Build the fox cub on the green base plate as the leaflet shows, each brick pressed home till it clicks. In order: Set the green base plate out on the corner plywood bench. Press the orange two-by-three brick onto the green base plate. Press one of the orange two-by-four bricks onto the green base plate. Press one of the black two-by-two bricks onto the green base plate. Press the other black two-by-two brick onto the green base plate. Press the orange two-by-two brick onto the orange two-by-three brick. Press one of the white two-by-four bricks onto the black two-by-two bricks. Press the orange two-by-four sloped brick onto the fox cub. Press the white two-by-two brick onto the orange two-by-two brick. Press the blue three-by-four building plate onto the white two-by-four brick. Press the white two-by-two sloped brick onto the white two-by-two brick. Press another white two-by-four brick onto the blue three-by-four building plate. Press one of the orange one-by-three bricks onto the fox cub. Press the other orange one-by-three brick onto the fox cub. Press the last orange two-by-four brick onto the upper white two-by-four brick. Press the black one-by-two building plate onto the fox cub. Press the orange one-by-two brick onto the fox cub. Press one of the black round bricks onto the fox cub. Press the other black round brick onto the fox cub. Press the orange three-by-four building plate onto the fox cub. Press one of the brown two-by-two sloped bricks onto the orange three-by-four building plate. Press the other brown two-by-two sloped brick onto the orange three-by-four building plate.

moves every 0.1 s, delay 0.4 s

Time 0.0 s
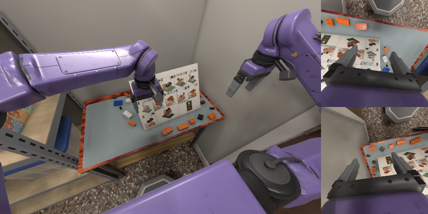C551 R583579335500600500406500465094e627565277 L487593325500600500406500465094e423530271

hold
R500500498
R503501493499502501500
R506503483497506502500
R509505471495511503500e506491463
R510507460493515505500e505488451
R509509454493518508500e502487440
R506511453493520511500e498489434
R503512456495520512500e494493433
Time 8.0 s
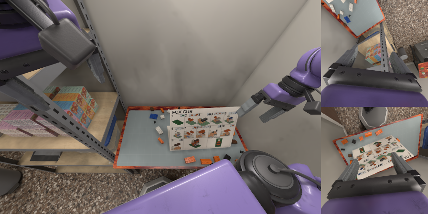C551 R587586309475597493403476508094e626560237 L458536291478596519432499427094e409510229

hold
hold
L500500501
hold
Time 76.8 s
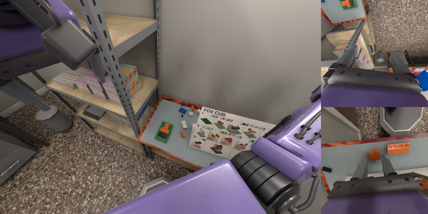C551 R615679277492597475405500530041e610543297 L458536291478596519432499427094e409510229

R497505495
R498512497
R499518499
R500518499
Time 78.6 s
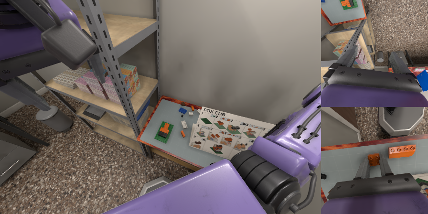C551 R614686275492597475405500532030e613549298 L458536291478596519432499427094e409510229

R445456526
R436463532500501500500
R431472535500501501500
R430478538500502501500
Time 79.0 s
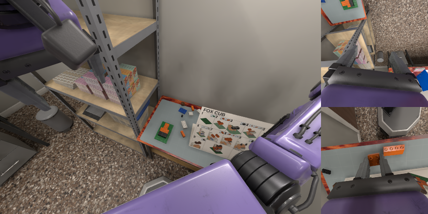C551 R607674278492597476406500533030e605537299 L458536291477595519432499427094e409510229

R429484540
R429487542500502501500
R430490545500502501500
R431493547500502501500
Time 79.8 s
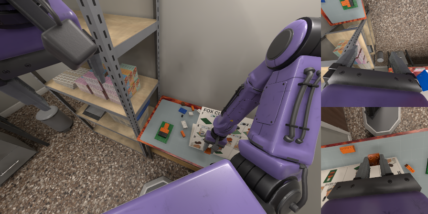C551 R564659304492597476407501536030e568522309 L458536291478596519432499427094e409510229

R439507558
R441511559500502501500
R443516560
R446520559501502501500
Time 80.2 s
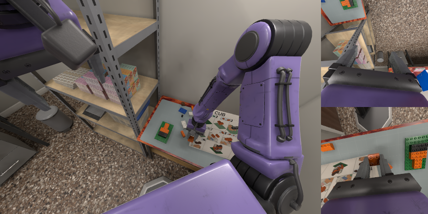C551 R542659322491597476407501538030e553525313 L458536291478596519432499427094e409510229

R453526553
R461531544
R474534530
R484532517
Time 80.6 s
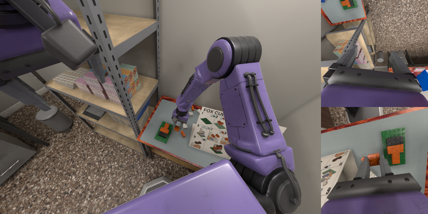C551 R522665343490597476408501539030e541536318 L458536291478596519432499427094e409510229

R493523507
hold
hold
R500501500500501500500
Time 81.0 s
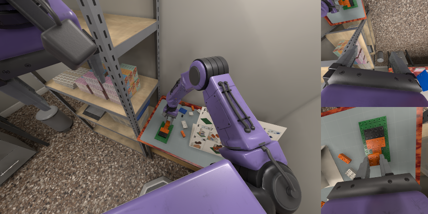C551 R513675353490597476408500540030e535550323 L458536291478596519432499427094e409510229

hold
hold
R500500500
hold
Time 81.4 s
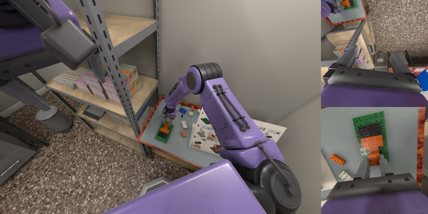C551 R513677353489597477408500540030e535553324 L458536291478596519432499427094e409510229

hold
R500501500
R500502500500499500500
R500503500
R500503500
R500505500
R500507500
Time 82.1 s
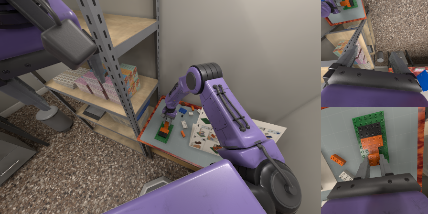C551 R513677353489597477409500541030e535554324 L458536291478596519432499427094e409510229

R500510500
R500512500
R500512500
hold
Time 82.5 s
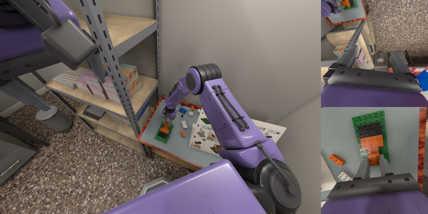C551 R513679353489597476408500540030e535555325 L458536291478596519432499427094e409510229

hold
hold
R500505500
R500500500500500500510
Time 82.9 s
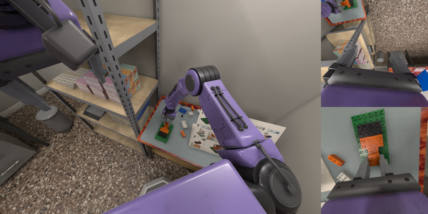C551 R513680355489597476408500540030e535556326 L458536291478595520432499427094e409510230

R500499500500500500507
hold
hold
hold
hold
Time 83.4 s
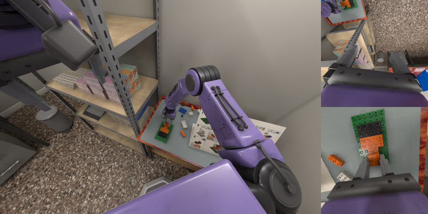C551 R513680353489597476408500540040e535556325 L458536291478596519432499427094e409510229

hold
hold
hold
hold
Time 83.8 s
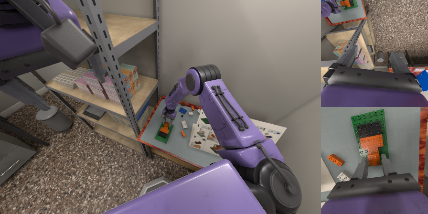C551 R513679354489597477408500540037e535555325 L458536291478596519432499427094e409510229

hold
R504485503500499500500
R509472509501496500500
R524466523503491499500
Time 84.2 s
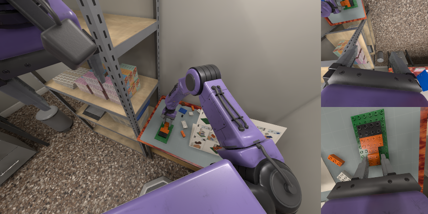C551 R513679353489597476408500540037e535555325 L458536291478596519432499427094e409510229

R540470534504485499503
R555479543505479498500
R563486547506474498500
R569493546507471498500
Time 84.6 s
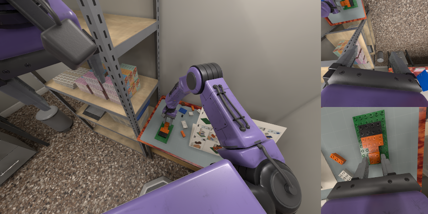C551 R514674355490597477407499538037e537550324 L458536291478596519432499427094e409510229

R572497542508469499500
R574500536509468500500
R576503530509468500500
R577507524509469501500
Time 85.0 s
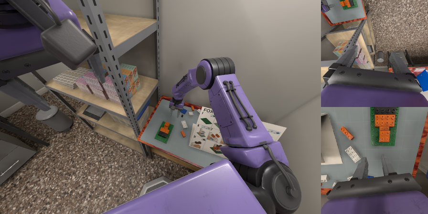C551 R534667371497598482400499510040e546550326 L458536291478596519432499427094e409510229

R577511518508471501500
R573516512507475502500
R566521508506479502500
R549528504504484502500
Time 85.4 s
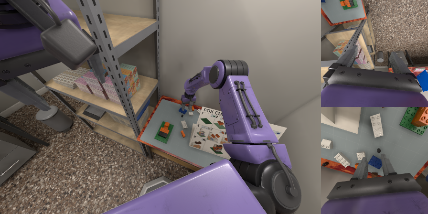C551 R556667382501600490403499477040e561553328 L458536291478596519432499427094e409510229

R532531502503489501500
R515524501
hold
hold
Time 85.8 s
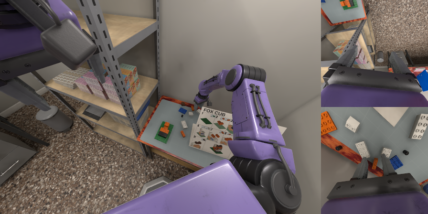C551 R580672386500600498413499451040e576560327 L458536291478596519432499427094e409510229

R500500500
hold
hold
R500505501
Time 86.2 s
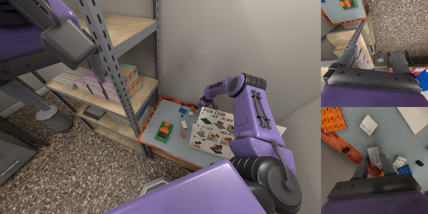C551 R586680386500600500417500444040e578566327 L458536291478596519432499427094e409510229

R499510501
R499516501
R499518501
R499515501
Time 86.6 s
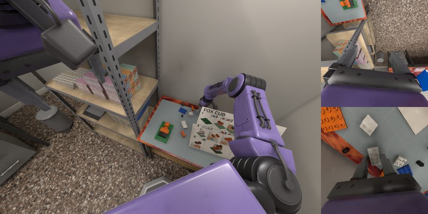C551 R586680387500600500417500445040e578566327 L458536291478596519432499427094e409510229

R500510500
R499505500
hold
R500500500
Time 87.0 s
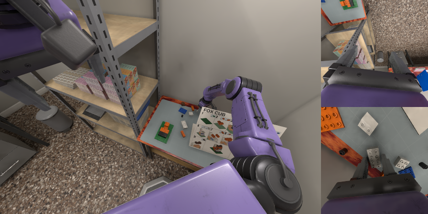C551 R586685387500600500417500445040e577571328 L458536291478596519432499427094e409510229

R500500500500500500460
hold
hold
hold
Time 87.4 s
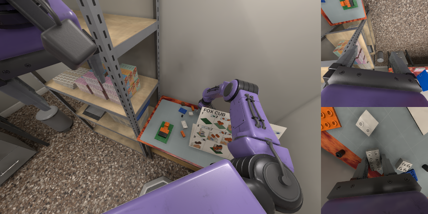C551 R586687387500600500417500445040e577572328 L458536291478596519432499427094e409510229

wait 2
R494487500500499500500
R484474500500498500500
R465466500500495500500
R447469499500493500500
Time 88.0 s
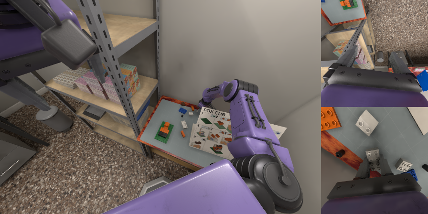C551 R586687387500600500417500445030e577573328 L458536291478596519432499427094e409510229

R433475497500491500500
R426481494500489500500
R425486489499488500500
R425489483499487500500
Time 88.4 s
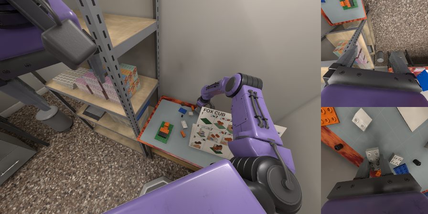C551 R573677387500600501420500440030e573563328 L458536291478596519432499427094e409510229

R427491476499486500500
R429493468500485500500
R432496461500485500500
R437498454500486500500
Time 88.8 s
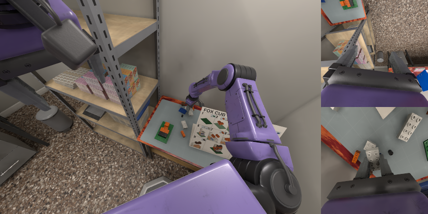C551 R549672383500600500429500430030e561555328 L458536291478596519432499427094e409510229

R443500447499487500500
R448501442500487500500
R455504437499488500500
R460506436500488500500
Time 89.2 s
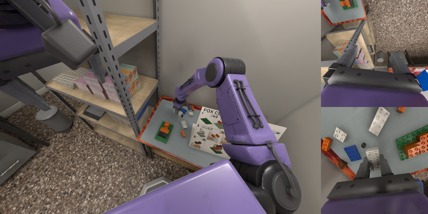C551 R529671372500600501440501420030e547548325 L458536291478596519432499427094e409510229

R467508440499490500500
R473511446499492501500
R481515461
R488518473500497501500
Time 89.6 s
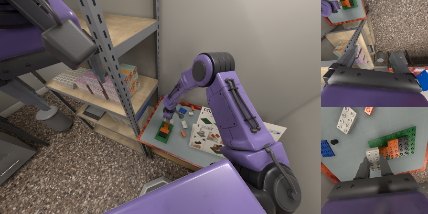C551 R511672349500600501454501411030e534542319 L458536291478596519432499427094e409510229

R494514487
R498508494500499500500
hold
hold
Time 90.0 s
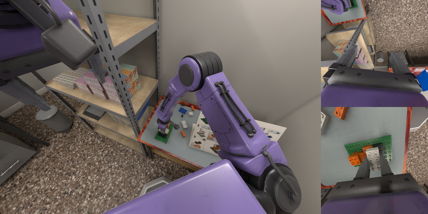C551 R505677336500600500459500409030e525542315 L458536291478596519432499427094e409510229

hold
hold
hold
hold
hold
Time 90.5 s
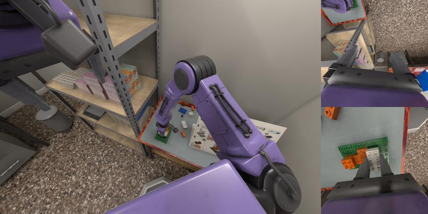C551 R505678335500600500460500408030e523544315 L458536291478596519432499427094e409510229

R499501500
R499502500
R499503500
R499503500
R500505500
R500507500
R500510500
R500513500
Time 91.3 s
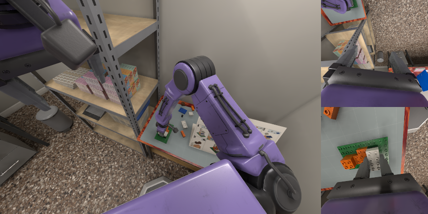C551 R504679335500600500460500408030e523544315 L458536291478596519432499427094e409510229

R500514500
hold
hold
hold
